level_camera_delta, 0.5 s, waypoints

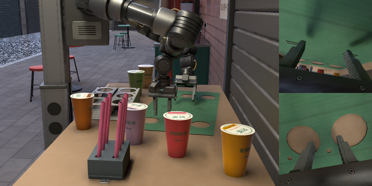R 95 430 1381, 0 100 -1, -97 0 26, 46. L 223 436 1652, -17 76 -62, 97 0 -26, 80. Base. Camera 469, 0 24 97, 100 0 0

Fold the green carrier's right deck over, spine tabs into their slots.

R500527500500500500500 L499523499500500500500 B500500500
